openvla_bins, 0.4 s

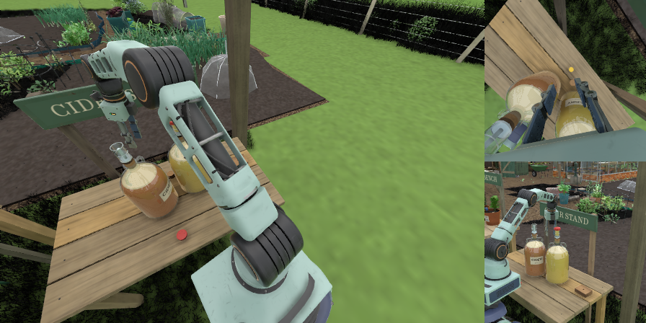R -445 -95 703, -13 64 75, -3 -76 65, 47. Base. Camera 783, 0 -64 -77

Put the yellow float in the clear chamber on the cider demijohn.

122 159 190 130 110 95 88 128 128 128
